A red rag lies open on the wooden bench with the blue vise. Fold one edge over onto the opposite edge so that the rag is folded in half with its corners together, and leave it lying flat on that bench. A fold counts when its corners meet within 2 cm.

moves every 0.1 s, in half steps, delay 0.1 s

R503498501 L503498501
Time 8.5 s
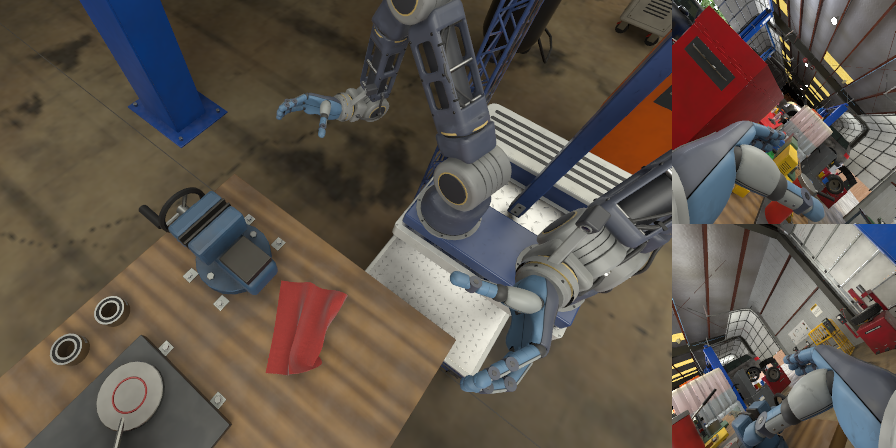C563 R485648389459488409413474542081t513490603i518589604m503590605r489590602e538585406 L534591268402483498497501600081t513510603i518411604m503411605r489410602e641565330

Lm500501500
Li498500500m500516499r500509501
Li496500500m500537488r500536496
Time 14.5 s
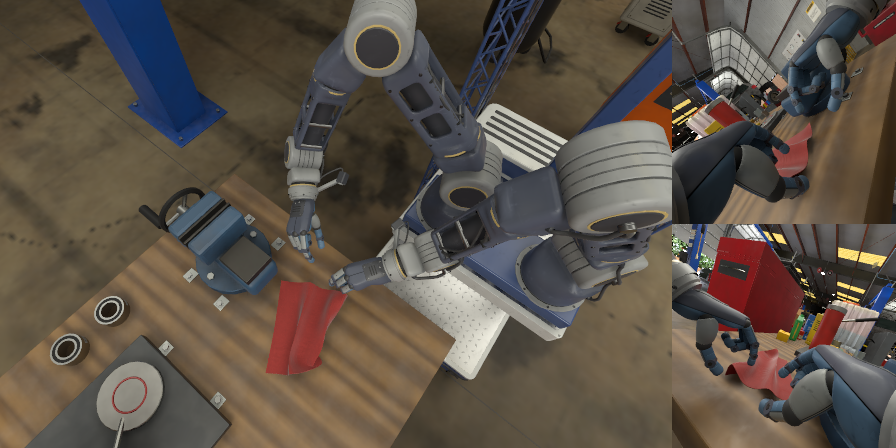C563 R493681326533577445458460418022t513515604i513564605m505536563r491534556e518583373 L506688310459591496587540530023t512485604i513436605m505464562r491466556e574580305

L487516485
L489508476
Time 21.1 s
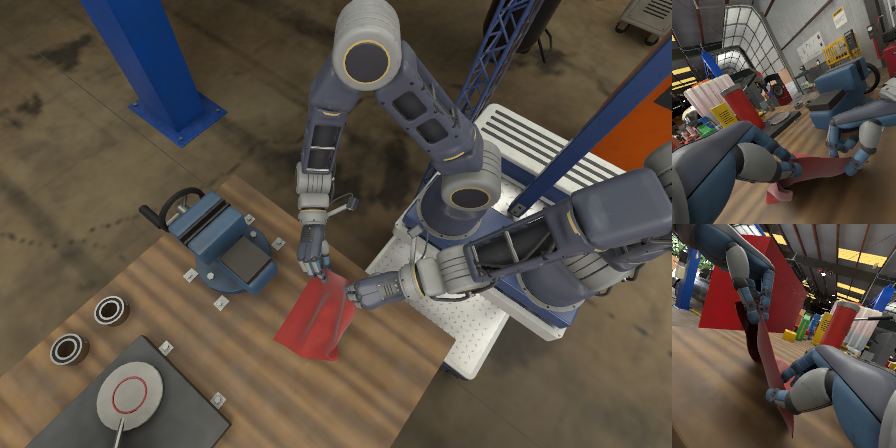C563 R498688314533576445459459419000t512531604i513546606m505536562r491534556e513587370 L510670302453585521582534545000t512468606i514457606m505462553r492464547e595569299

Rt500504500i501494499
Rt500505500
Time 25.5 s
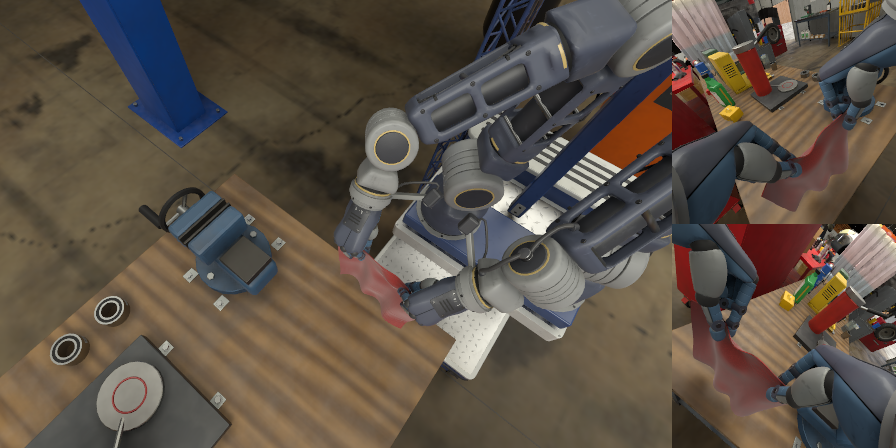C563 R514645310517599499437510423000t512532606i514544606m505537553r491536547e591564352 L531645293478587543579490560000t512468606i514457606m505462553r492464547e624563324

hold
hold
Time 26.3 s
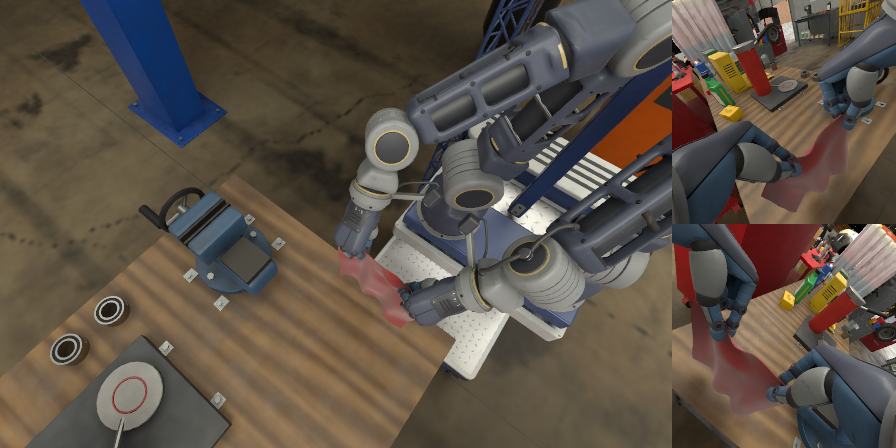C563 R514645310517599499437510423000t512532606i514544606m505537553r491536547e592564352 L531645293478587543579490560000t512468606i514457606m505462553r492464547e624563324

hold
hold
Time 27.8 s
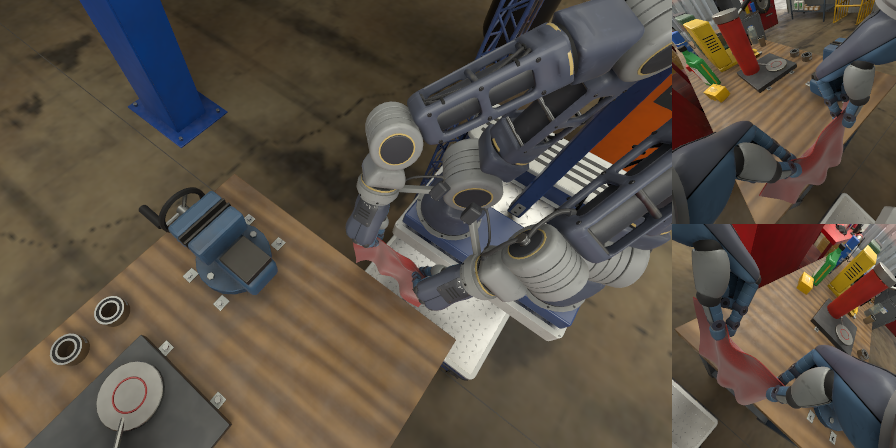C563 R522647319530594515441531426000t512532606i514544606m505537553r491536547e595565350 L540647302494584554576469557000t512468606i514457606m505462553r492464547e625563330

R525516526503500497500 L525516526
R522528525 L524528522
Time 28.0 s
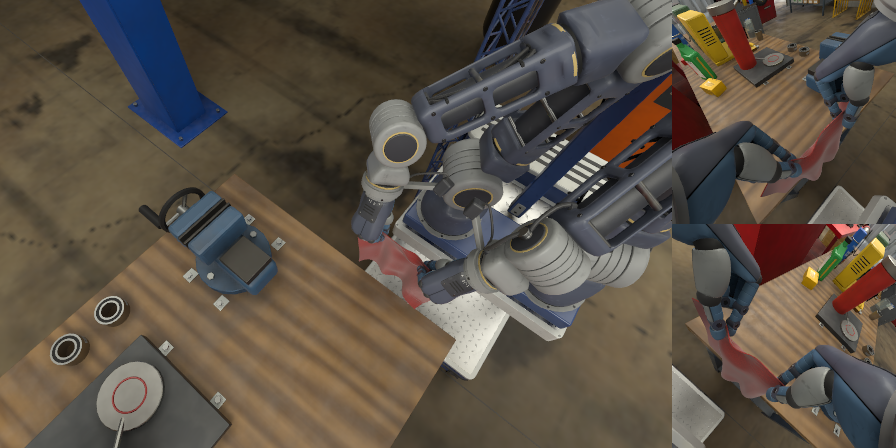C563 R525648322532593517441534426000t512532606i514544606m505537553r491536547e596565350 L543648305496583556575466557000t512468606i514457606m505462553r492464547e626564332

R516538518 L518540517
R509544510 L509546510
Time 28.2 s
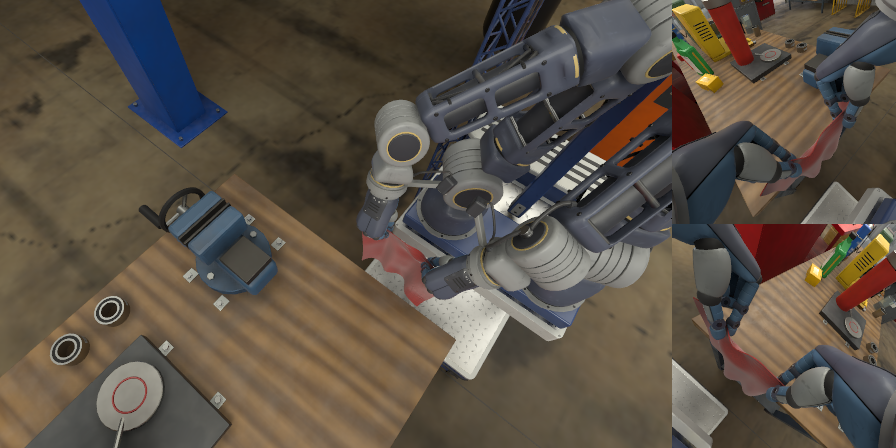C563 R527652324532593517441534426000t512532606i514544606m505537553r491536547e596565351 L545652307496583556575466556000t512468606i514457606m505462553r492464547e626564332

R503548501 L503548501
R496548495 L497546497
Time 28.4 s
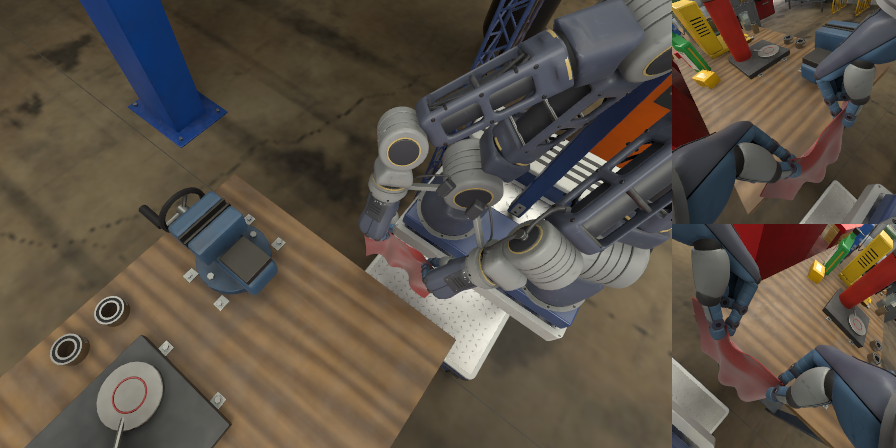C563 R528656325532593517441534426000t512532606i514544606m505537553r491536547e595565351 L545656308496583556575466556000t512468606i514457606m505462553r492464547e625563330

R488540487 L488540487
R478532477 L478532477
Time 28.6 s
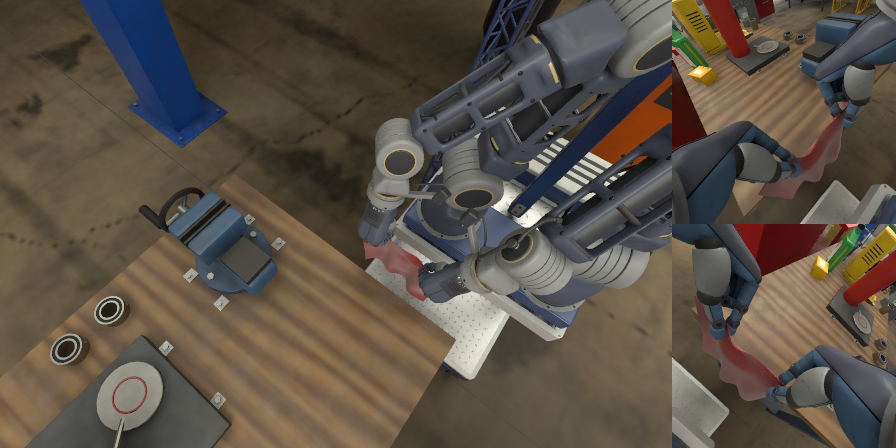C563 R527663324532593517442534426000t512532606i514544606m505537553r491536547e587563352 L545662307496583556575465556000t512468606i514457606m505462553r492464547e621562320

R471522467499500503500 L469522468499500503500
R465512463497500503500 L465514463497500503500
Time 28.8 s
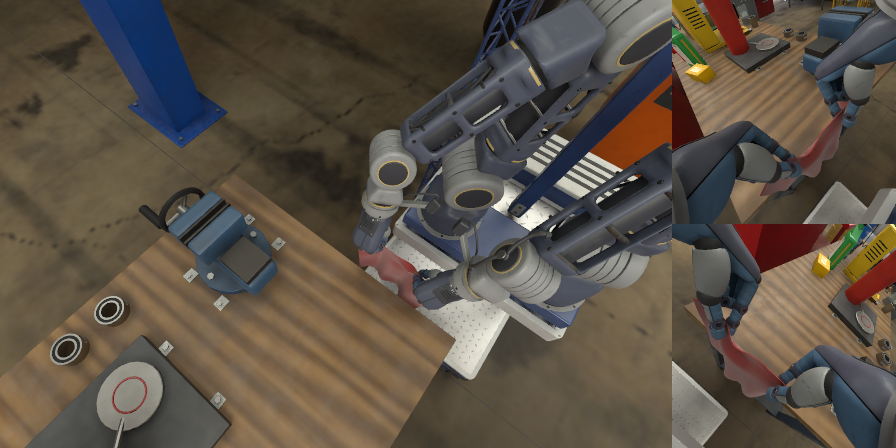C563 R524666321532593517442534426000t512532606i514544606m505537553r491536547e580562353 L542666304496583556575466556000t512468606i514457606m505462553r492464547e618563310

R462508459495500504500 L462510459495498504500
R462508457493500504500 L460508460495498506500
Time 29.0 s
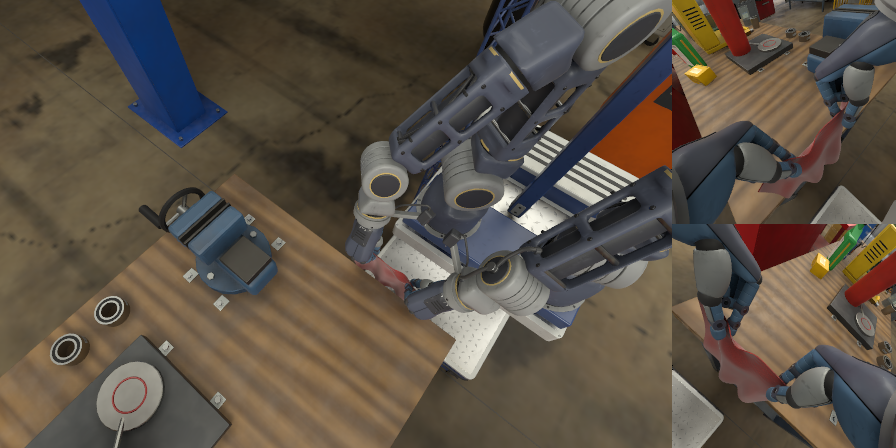C563 R521667318531593517441533426000t512532606i514544606m505537553r491536547e577562353 L539667301495583555575467557000t512468606i514457606m505462553r492464547e616563307

R459510456490500507500 L459510456493500511500e470512451
R456512453486500510500 L456512453490500514500e471514453
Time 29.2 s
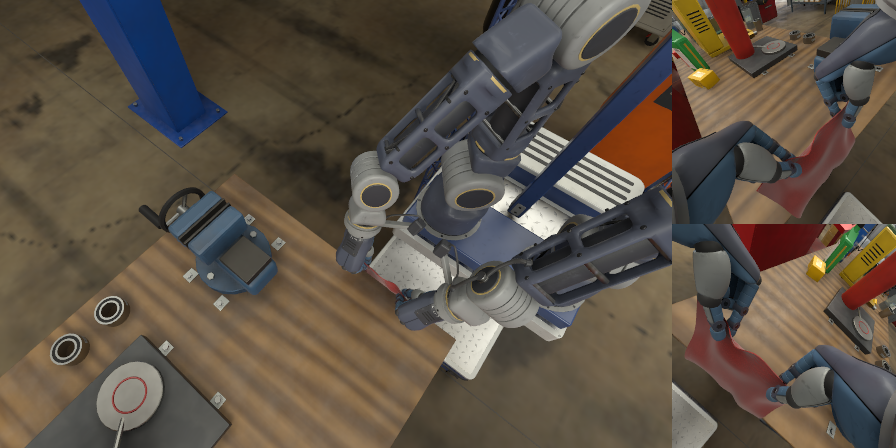C563 R516668313530594514441530425000t512532606i514544606m505537553r491536547e570562353 L534668296493584554576469558000t512468606i514457606m505462553r492464547e613564300

R454512452485500513500 L454512452488500514500e477520438
R454512452485500513500 L455514449488500514500e488530414
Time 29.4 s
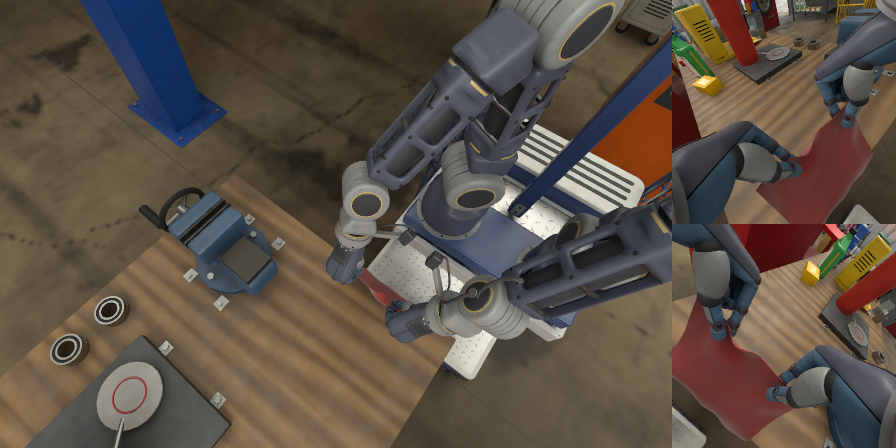C563 R511670307526596510440524424000t512532606i514544606m505537553r491536547e563563353 L529670291489586551577475558000t512468606i514457606m505462553r492464547e610566295

R456512451485500513500 L456514451488500516500e498540392
R456512451486500510500 L453510450488500516500e501546393
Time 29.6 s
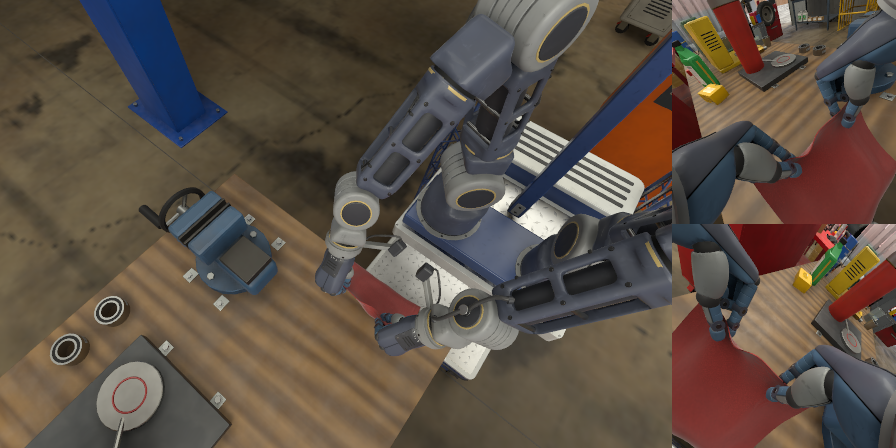C563 R505671301522597505439517423000t512532606i514544606m505537553r491536547e556564353 L523672285485587547578482559000t512468606i514457606m505462553r492464547e608569286

R447510445492502507500 L447506443
R441508437 L441510439
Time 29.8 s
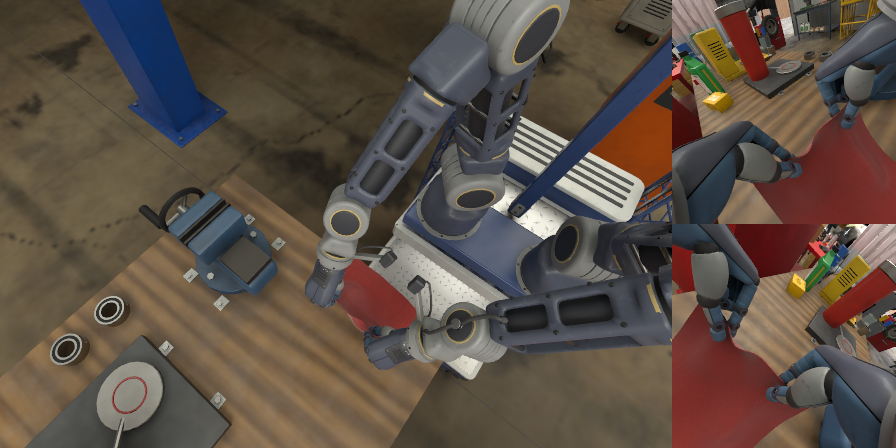C563 R499673294517598499438510422000t512532606i514544606m505537553r491536547e545567352 L516673277479588543579490560000t512468606i514457606m505462553r492464547e605575272

R437508432500500500500 L436508436502500499500
R437508432501500497500 L435506432
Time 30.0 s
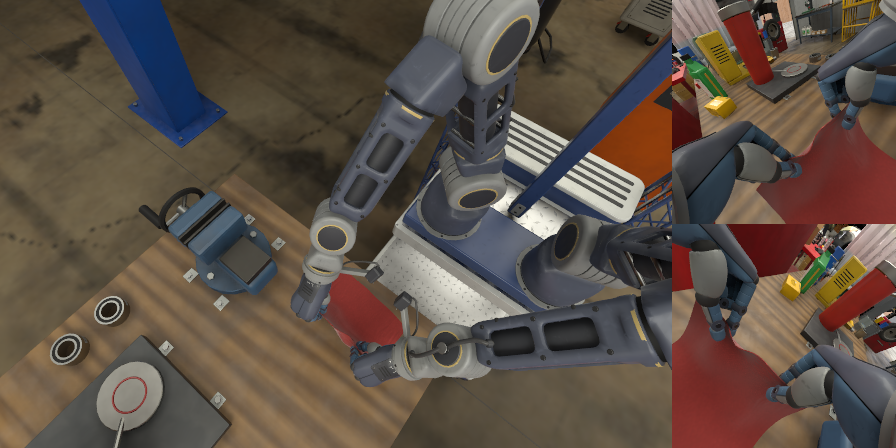C563 R492674287517599499438510422000t512532606i514544606m505537553r491536547e539570347 L509675270479588543580490560000t512468606i514457606m505462553r492464547e597577274

R437506432501500497500 L435504430501500497500
R437506432502500499500 L439506431
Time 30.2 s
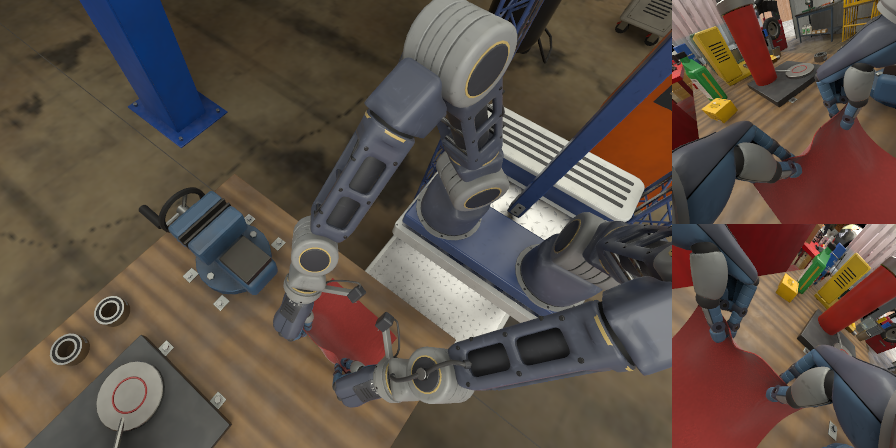C563 R486675281518598499438511422000t512532606i514544606m505537553r491536547e536572343 L503675265479588544580489560000t512468606i514457606m505462553r492464547e593578276

R446506441 L446506441
R459504454500500500500 L458506452500498500500e460534487
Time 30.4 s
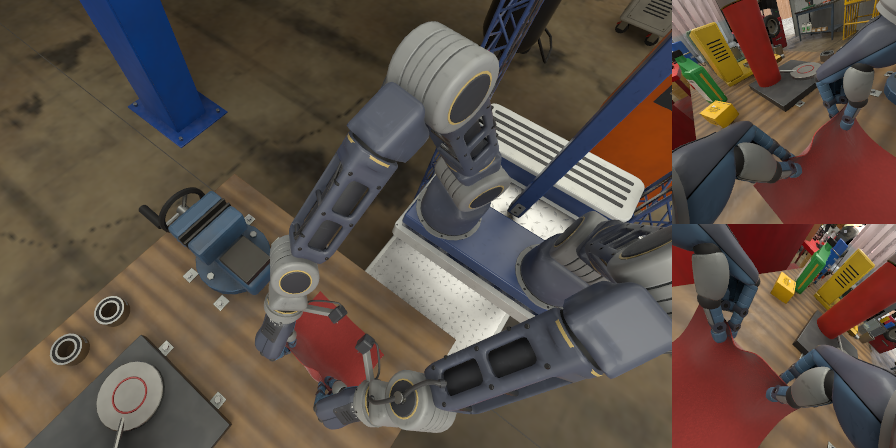C563 R479676273519598500438512422000t512532606i514544606m505537553r491536547e531576336 L496676257481588544580488559000t512468606i514457606m505462553r492464547e584582277

R478500475500500500500 L477502474e480522489
R494498494 Le494508495
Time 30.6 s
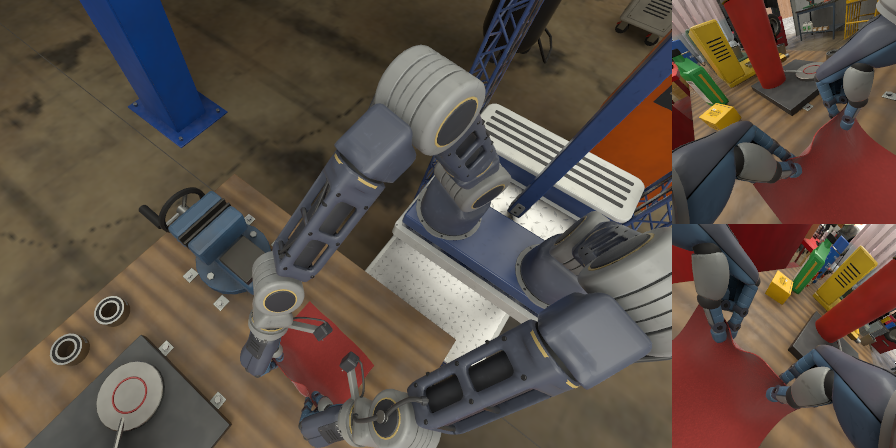C563 R474677268519598500438512422000t512532606i514544606m505537553r491536547e528579332 L491677252481588544579488559000t512468606i514457606m505462553r492464547e580586276

hold
R503498501
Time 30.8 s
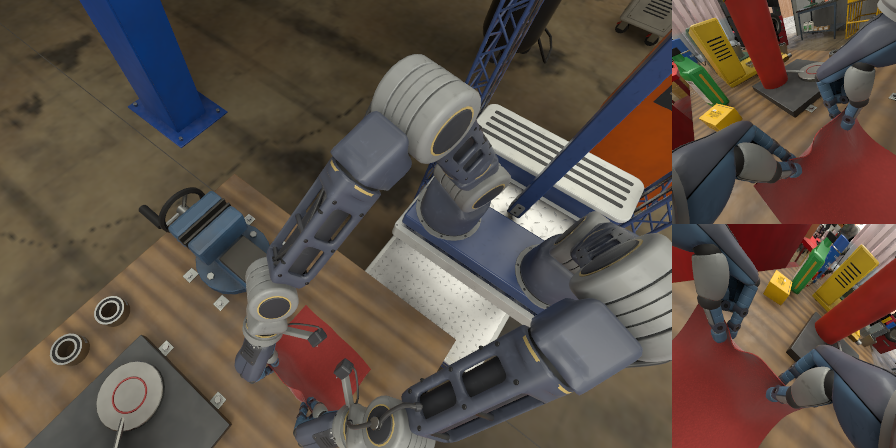C563 R473677267519598501438512422000t512532606i514544606m505537553r491536547e528580331 L490677250480588544579488560000t512468606i514457606m505462553r492464547e579587275

hold
hold
hold
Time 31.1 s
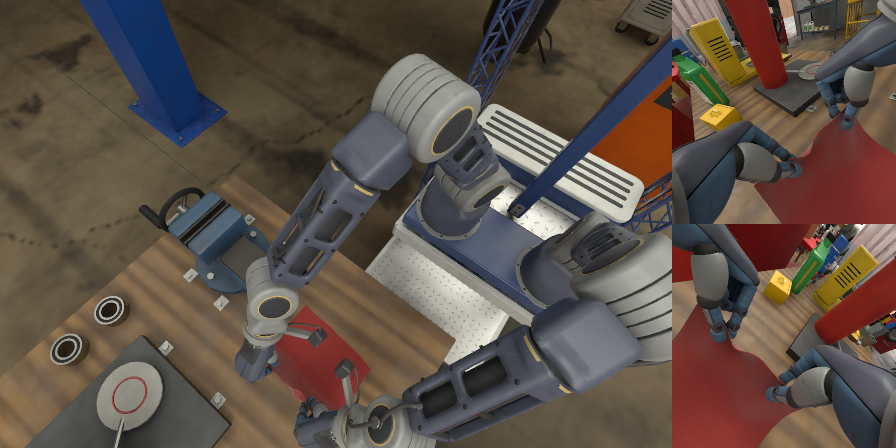C563 R473677267519598500438512422000t512532606i514544606m505537553r491536547e528580331 L490677250480588544579488560000t512468606i514457606m505462553r492464547e579586275

R517490520491500505500 L515490516494500508500
R532484536482500510500 L531486532488500516500
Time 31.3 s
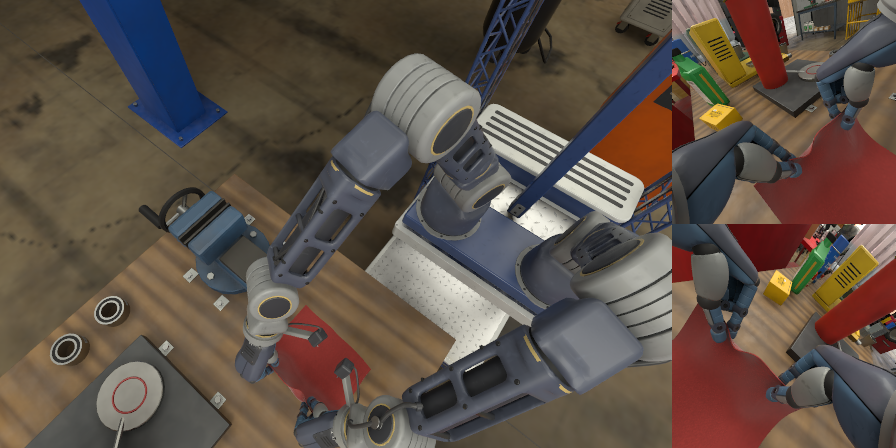C563 R473677267518598500438511422000t512532606i514544606m505537553r491536547e528580331 L490677251480588544579489560000t512468606i514457606m505462553r492464547e579586275

R533486538482502510500 L536488535488500516500
R529496533486502509500 L532500530491502511500
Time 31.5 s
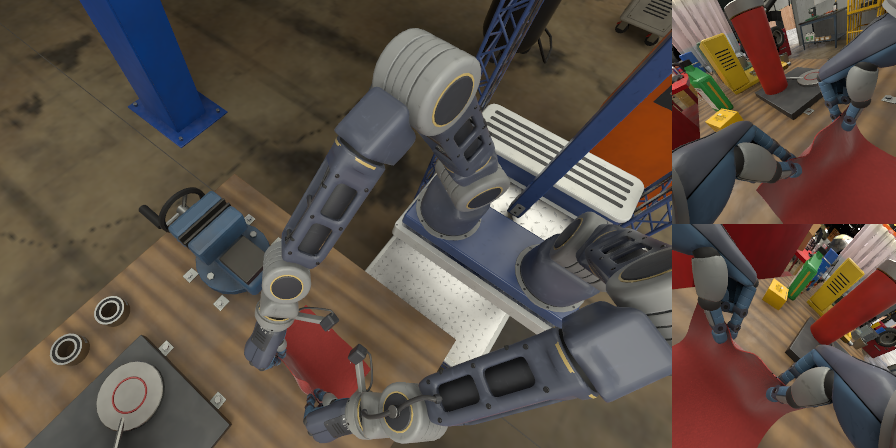C563 R477675271514599492438503422000t512532606i514544606m505537553r491536547e528577339 L494676255474588539580497560000t512468606i514457606m505462553r492464547e586584272

R528500531488500508500 L530500529490502509500e576538407
R529504533486500509500 L530498530490500514500e574552408
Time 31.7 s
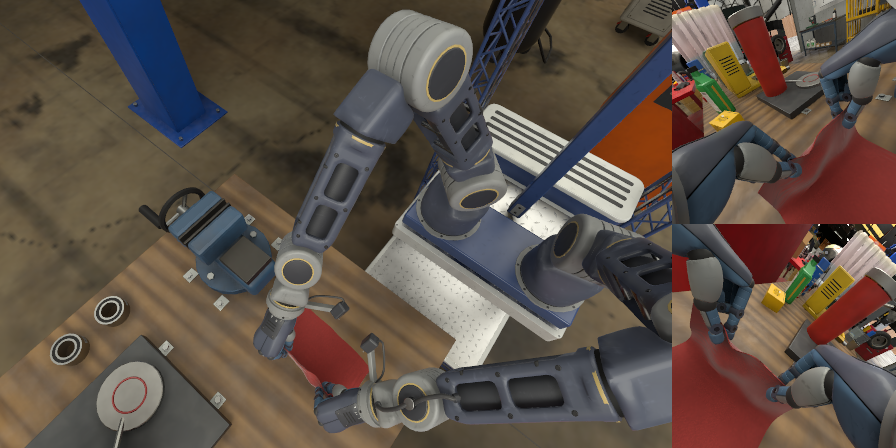C563 R480675274511599487437497422000t512532606i514544606m505537553r491536547e527576347 L497676257471589536580502560000t512468606i514457606m505462553r492464547e595586263

R530508535484500509500 L528500531488500516500e564562415
R530512537482500510500 L529508533489502518500e550570426
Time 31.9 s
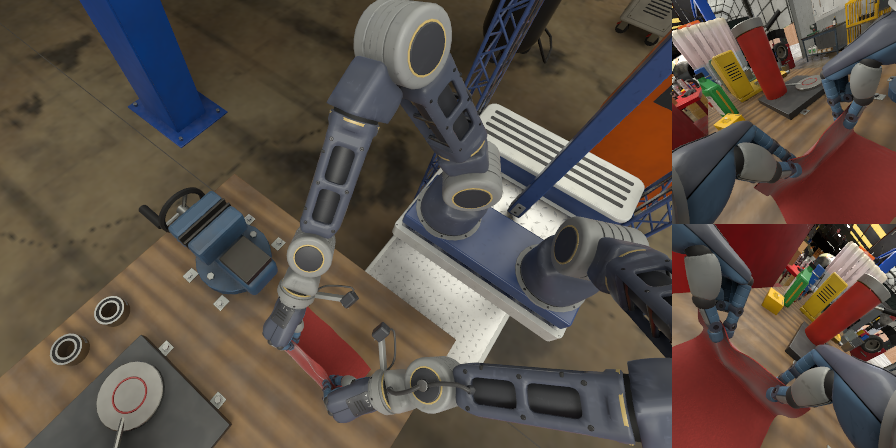C563 R484677279506598481437489423000t512532606i514544606m505537553r491536547e520580365 L501677261465588531579511560000t512468606i514457605m505462553r492464547e606594248

R533518538480502510500 L531518534487502519500e540576433
R532526536480502510500 L533528532487500519500
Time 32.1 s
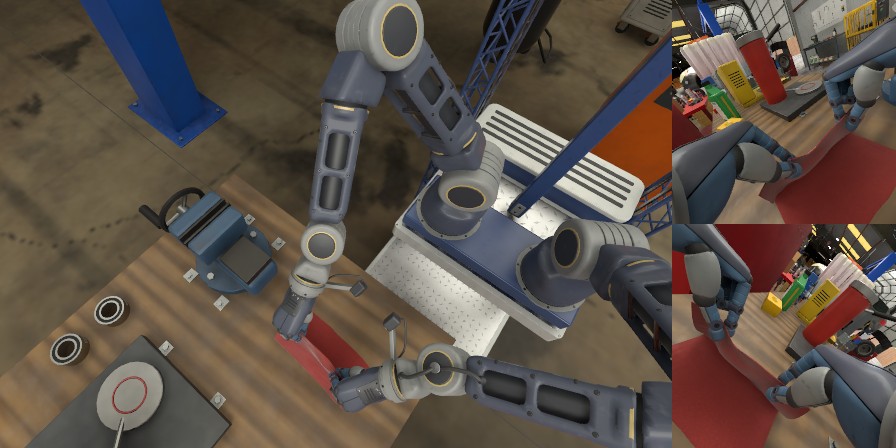C563 R487679283502597474438481424000t512532606i514544606m505537553r491536547e514588378 L504679264459587527579519558000t512468606i514457605m505462553r492464547e611603241

R528532531481500512500 L530536529487500519500
R523536526481500512500 L525536526486502517500e513602448
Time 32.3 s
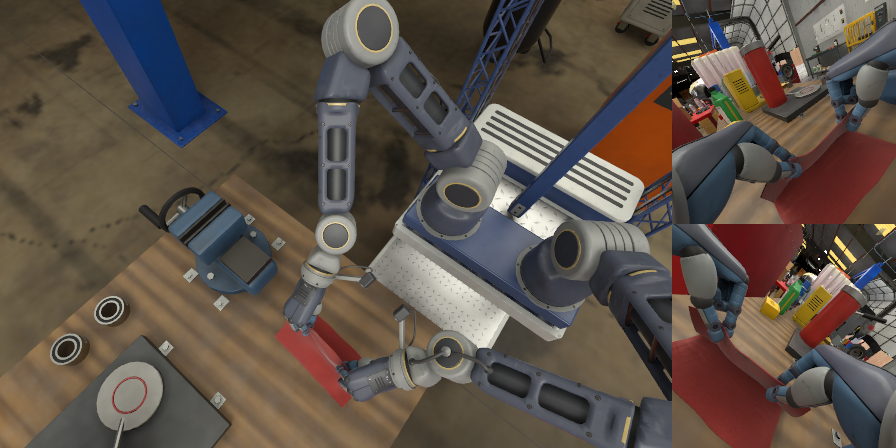C563 R489681285499595469438475426000t512532606i514544606m505537553r491536547e511593383 L507681267454586524578525558000t512468606i514457605m505462553r492464547e612607238

R517534520482502510500 L519534519488502516500e513612454
R513530515485502507500 L513532515491500513500e520634456
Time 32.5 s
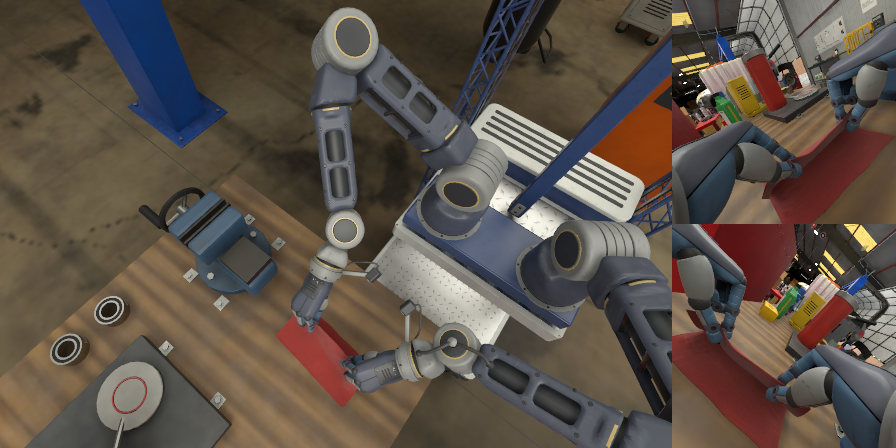C563 R492685287495592462439467428000t512532606i514544606m505537553r491536547e506605392 L509685269449583520576533556000t512468606i514457605m505462553r492464547e614618232

R509526510489500505500 L509526510492500509500e527660465
R506516505 L508514504495500506500e529632479
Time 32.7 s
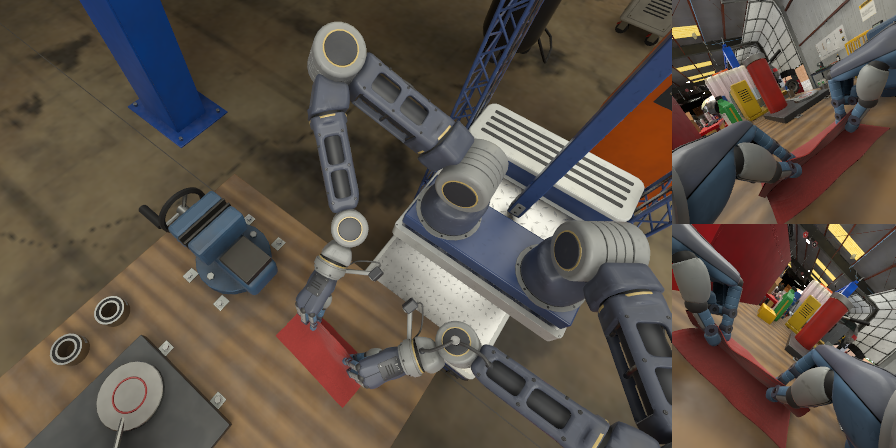C563 R493689288492590457440461430000t512532606i514544606m505537553r491536547e503615397 L510689270445582518574538555000t512468606i514457605m505462553r492464547e616632227

R505506503498500501500 Le517568493
hold
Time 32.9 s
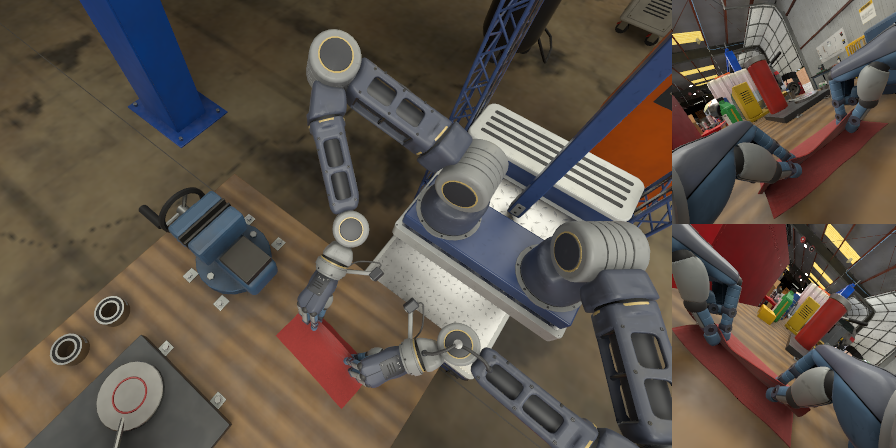C563 R493690289491589456440460431000t512532606i514544606m505537553r491536547e501620399 L510690270444581517574540554000t512468606i514457605m505462553r492464547e619650224

hold
hold
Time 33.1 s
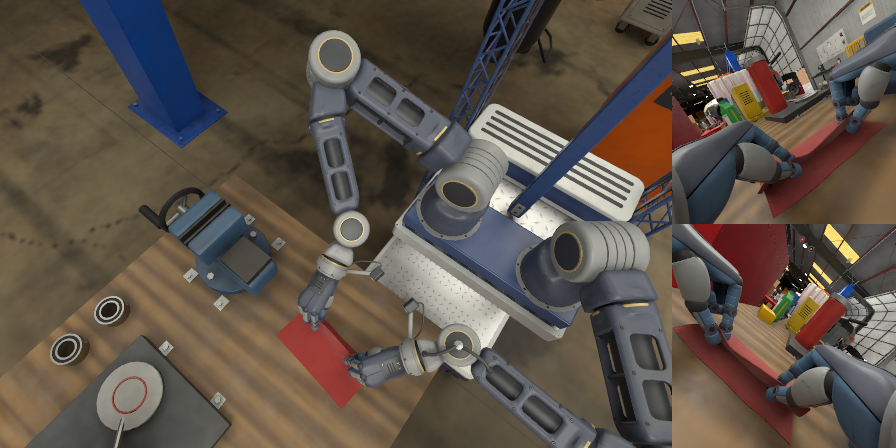C563 R493690289491589456440460431000t512532606i514544606m505537553r491536547e501620400 L510690270444581517574540554000t512468606i514457605m505462553r492464547e619650224

Rt501512496i502490496m500500501r500500501 Lt502486496i502510496r500500501
Rt501507497i501496498m500499504r500499504 Lt501493497i501504498m500501504r500501504
Rt501501499i500502500m500501506 Lt500499499i499497500m500500505
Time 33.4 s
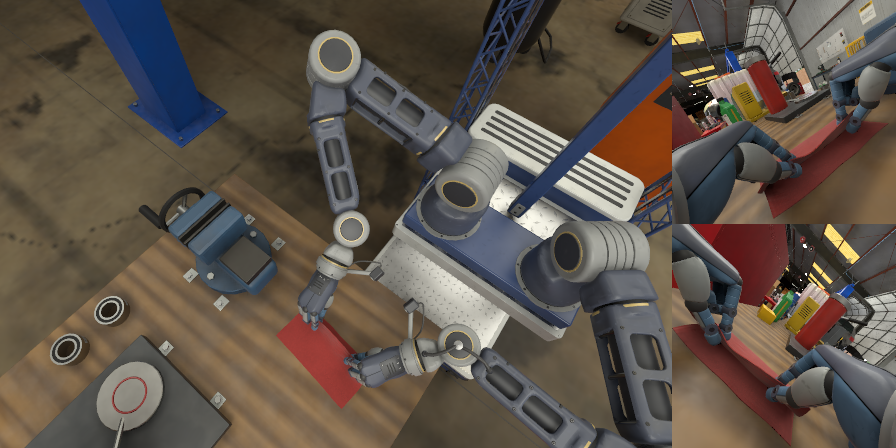C563 R493690289491589456440460431000t512531606i514544606m505537553r491536547e501620399 L510690270444581517574540554000t512469606i515458605m505462553r492464547e619650224

Rt500499499i499505500m500500508r500498506 Lt500501498i498494500m500502507r500502506
Ri499506500m500500506r500499506 Li498492500m500500506r500502506
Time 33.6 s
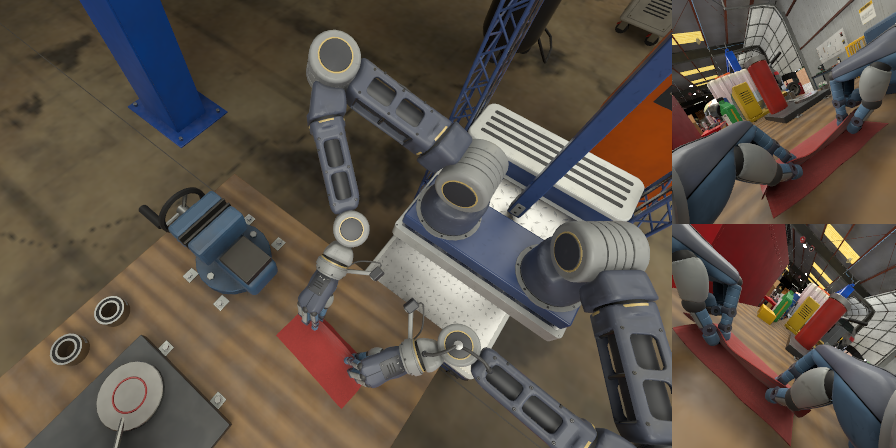C563 R493690289491589456440460431000t513530605i514543605m505537557r492535550e501620399 L510690270444581517574540554000t512470606i514458605m505463557r492465550e619650224

Rt500500499i499507499 Li499492499r500501504
Ri499505499r500500502 Li500495499r500500502
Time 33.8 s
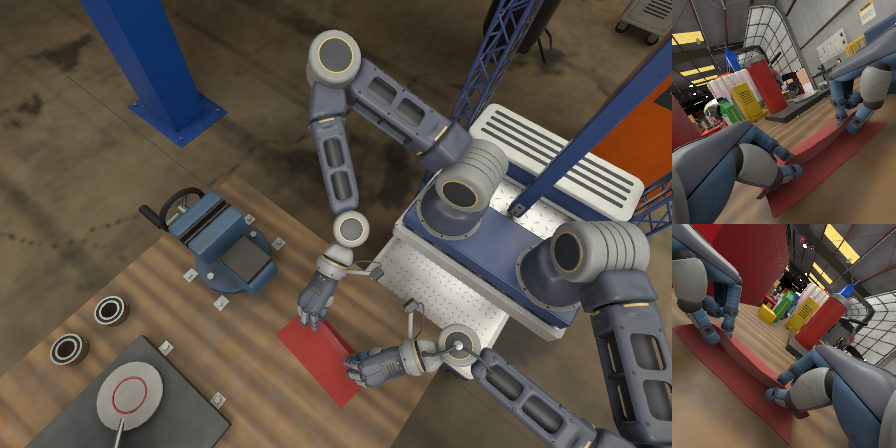C563 R493690289491589456440460431000t513530605i514546606m505537562r492534555e501620399 L510690270444581517574540554000t512470604i513453605m505463561r492466555e619650224

Ri500503499 Li500498500m500500501
Ri500501500 Li500500501
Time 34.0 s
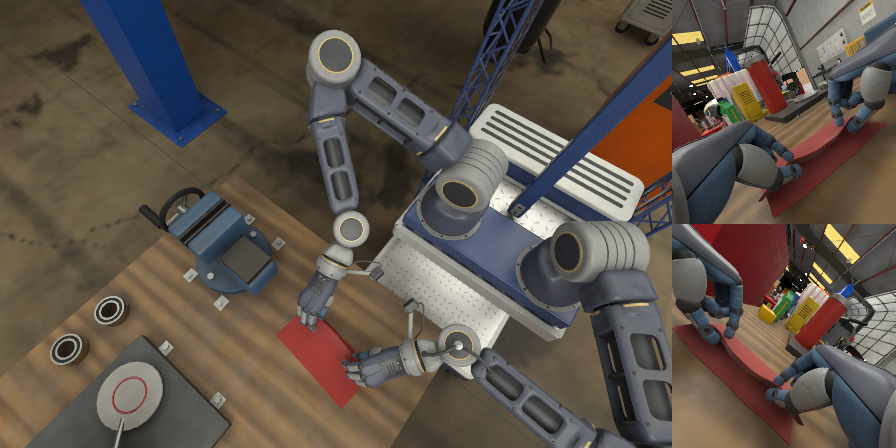C563 R493690289491589456440460431000t513530604i513548605m505537562r492534556e501620399 L510690270444581517574540554000t512470604i513450605m505463562r492466555e619650224

hold
Rt500497500i499503500 Lt500503500i499498500
hold
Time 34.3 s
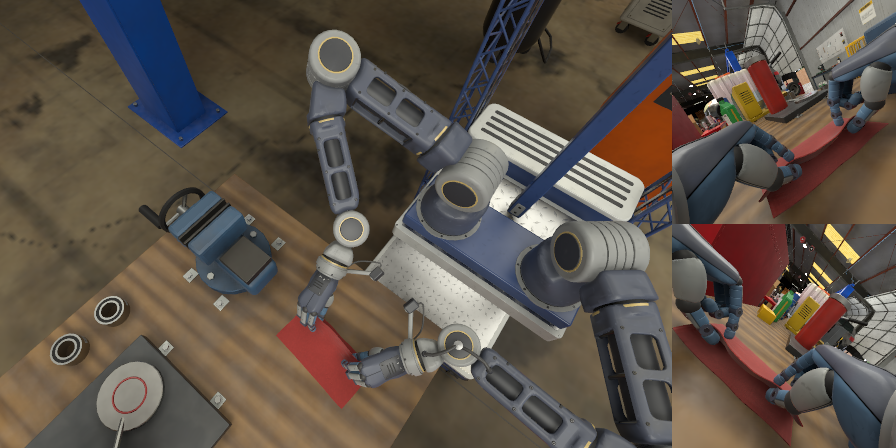C563 R493690289491589456440460431000t513530604i513549605m505537562r492534556e501620399 L510690270444581517574540554000t512470604i513451606m505463562r492466555e619650224

R503498503t500495500i499506500 L503498503t500506501i499495500
R504496505t500496500 L504498505
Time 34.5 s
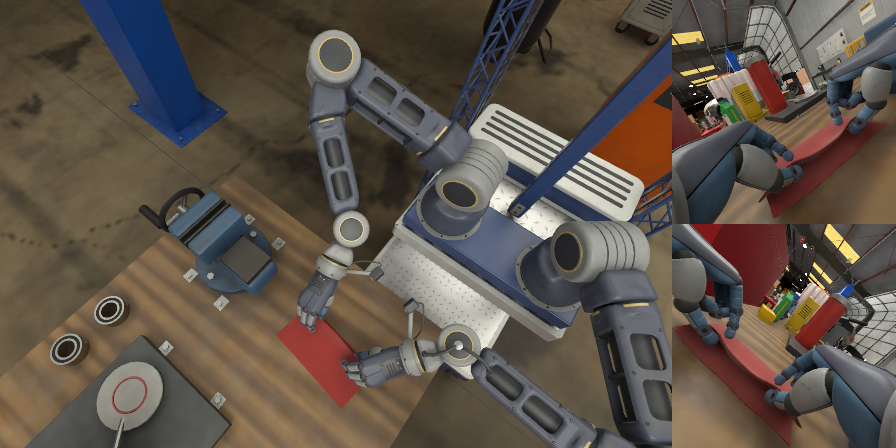C563 R493690289491589456440460431005t512527604i513552605m505537562r492534556e501620400 L511690270444581517574540554004t512473604i513448605m505463562r492466555e619650224

R506494505t500494500i500506500 L506496506t501506500i500494500
R506492506 L508492506t500504500
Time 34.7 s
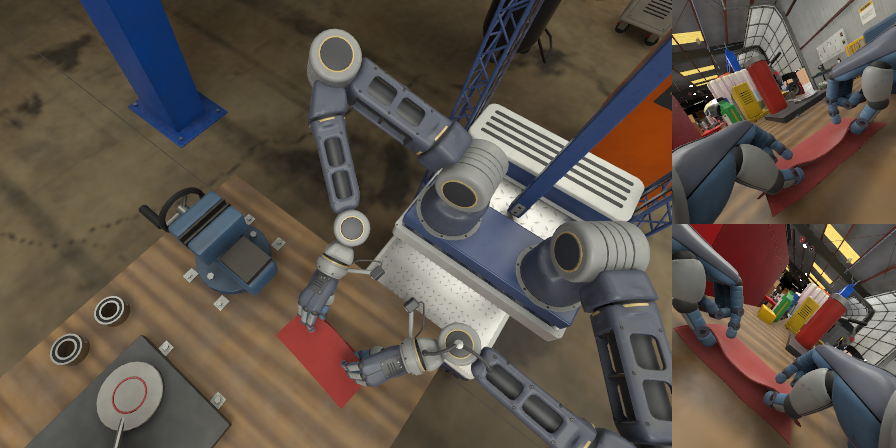C563 R493690289491589456440460431008t512525604i513554605m505537562r492534556e501620400 L511690271444581517574540554008t512475605i513446606m505463562r492466555e619650224

R507488510500498500500t500494500i500506500 L511486507t500506500i500494500
R510478514499496496500e520482519 L514478510499500498500
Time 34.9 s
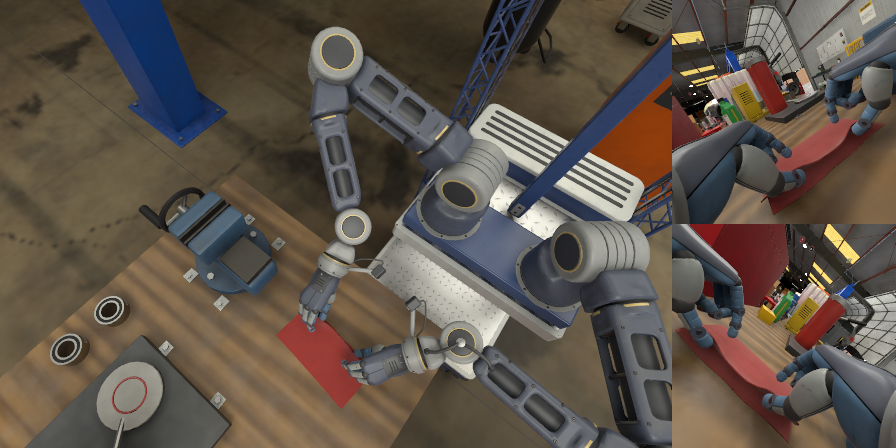C563 R494689290492589456440460431013t512522604i513557605m505537562r492534556e502619400 L512689271444581517574540554012t513478605i513443605m505463562r492466555e620650224

R510464518500494492500t500494500i499506500e534462523 L518464509501502496500t500506500i500494500
R507448523501492489500i500504500e552438526 L521448508504502492500
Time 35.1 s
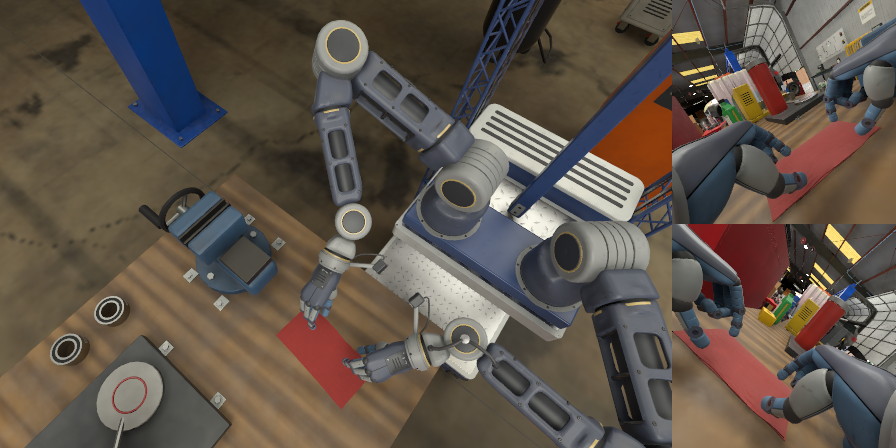C563 R495685292495589455441461429019t512518604i513561605m505537562r492534556e507614404 L514685273445582517575539554018t512482605i513439606m505463562r492466555e621645225

R501432525500490487500t500494500i500506500e568424523 L524432503504502492500t500506500i500494500
R498420526500488485500i500504500e581416517 L525420499504504492500
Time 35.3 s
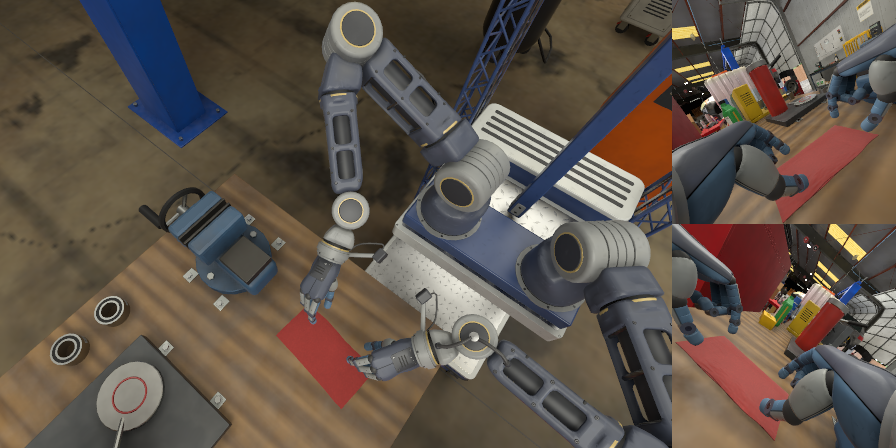C563 R496678294501590455442464427023t512515604i513564605m505537562r492534556e514606406 L516678273448583519576536554023t512485605i513436605m505463562r492466555e624636226

R493418523500488485500t500496500i500503500e580420507 L525418494504504492500t501504500i500496500
R491424519502490485500i500502500 L520424492504502492500i500498500
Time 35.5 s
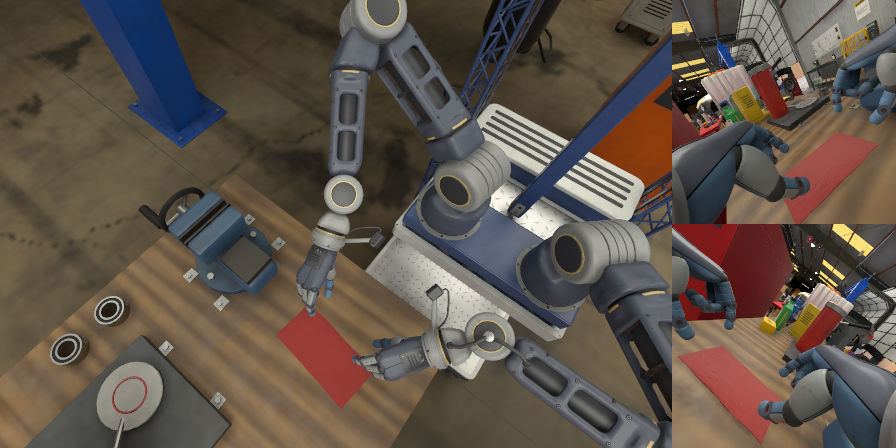C563 R495671297507589456443467425026t512513604i513566605m505537562r492534556e519601407 L518671273450584520578533553026t512487605i513434606m505463562r492466555e626630227

R493446513501492489500 L513444494502502493500t500502500
R498474507 L506472498t500501500
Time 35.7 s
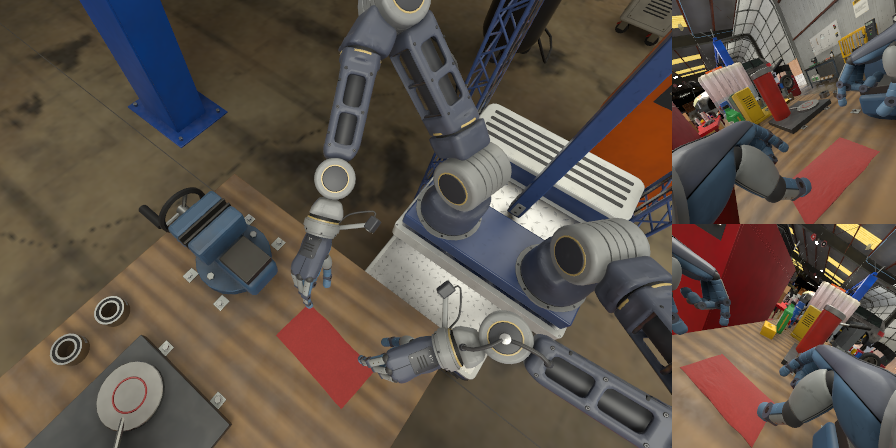C563 R494663299514589457444471422028t512511604i513567605m505537562r492534556e529591406 L521663271453586522579530553028t513489605i513433605m505463562r492466555e632617232

R501492502499498498500
hold
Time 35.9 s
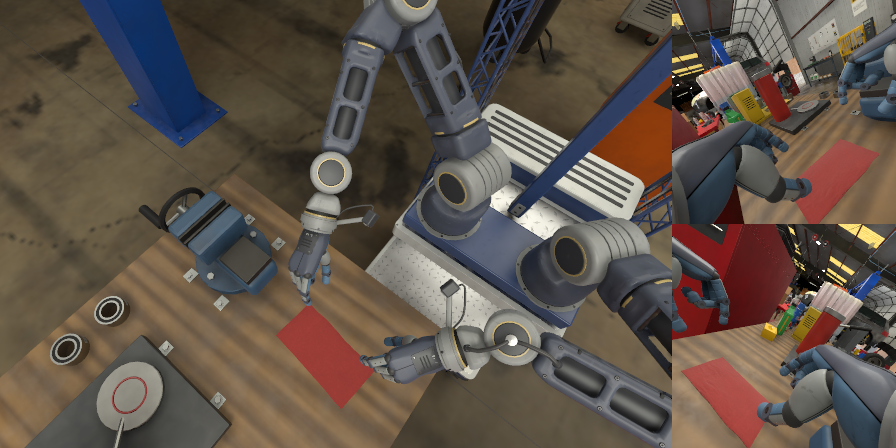C563 R494662299515589457444471422029t512511604i513568605m505537562r492534556e529591406 L521662271453586522580530553028t513489605i513433605m505463562r492466555e633616232

hold
hold
